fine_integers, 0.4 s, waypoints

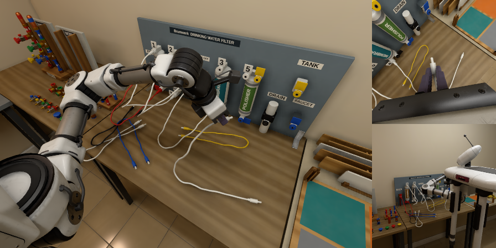R 676 -163 290, 40 -30 -87, -59 -81 1, 12. Base. Camera 294 -296 684, 57 39 -72, 54 -84 -4
67613,-16292,28980,27463,-8868,7264,1190,0,0,0

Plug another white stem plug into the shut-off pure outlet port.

73136,-7177,27595,28916,-5627,7477,35,-1,-1,0
